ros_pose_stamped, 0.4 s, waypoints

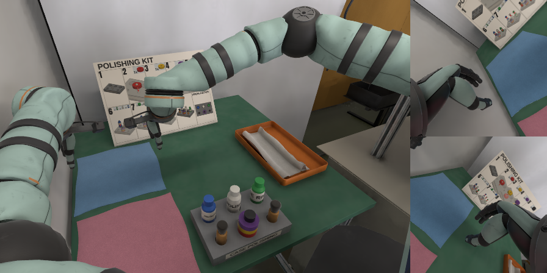R 618 -14 159, 0 0 -100, 91 -41 0, 40, tips 12 13 104, 18 65 106, 3 66 105. L 714 172 160, 3 10 -99, -95 30 0, 40, tips 13 -13 104, 18 -66 105, 3 -66 105. Base. Camera 181 280 532, 54 -61 -58, -75 -67 0
right_pose: {position: {x: 0.6184, y: -0.0136, z: 0.1594}, orientation: {x: 0.839, y: 0.544, z: -0.001, w: 0.000}}
right_gripper: {position: 0.0398}
right_thumb: {thumb_x: 0.0125, thumb_y: 0.0131, thumb_z: 0.1044}
right_index: {index_x: 0.0177, index_y: 0.0654, index_z: 0.1056}
right_middle: {middle_x: 0.0034, middle_y: 0.0655, middle_z: 0.1053}
left_pose: {position: {x: 0.7144, y: 0.1719, z: 0.1600}, orientation: {x: -0.592, y: 0.804, z: 0.031, w: 0.040}}
left_gripper: {position: 0.0401}
left_thumb: {thumb_x: 0.0125, thumb_y: -0.0130, thumb_z: 0.1044}
left_index: {index_x: 0.0177, index_y: -0.0657, index_z: 0.1051}
left_middle: {middle_x: 0.0035, middle_y: -0.0658, middle_z: 0.1053}
base: {forward: 0.0000, left: 0.0000, turn_left: 0.000}

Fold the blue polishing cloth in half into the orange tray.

right_pose: {position: {x: 0.6242, y: -0.0058, z: 0.0705}, orientation: {x: 0.834, y: 0.552, z: 0.000, w: 0.002}}
right_gripper: {position: 0.0401}
right_thumb: {thumb_x: 0.0126, thumb_y: 0.0128, thumb_z: 0.1044}
right_index: {index_x: 0.0177, index_y: 0.0656, index_z: 0.1056}
right_middle: {middle_x: 0.0034, middle_y: 0.0656, middle_z: 0.1053}
left_pose: {position: {x: 0.7178, y: 0.1810, z: 0.0714}, orientation: {x: -0.600, y: 0.798, z: 0.031, w: 0.042}}
left_gripper: {position: 0.0405}
left_thumb: {thumb_x: 0.0126, thumb_y: -0.0128, thumb_z: 0.1044}
left_index: {index_x: 0.0177, index_y: -0.0659, index_z: 0.1051}
left_middle: {middle_x: 0.0035, middle_y: -0.0659, middle_z: 0.1053}
base: {forward: 0.0000, left: 0.0000, turn_left: -0.001}
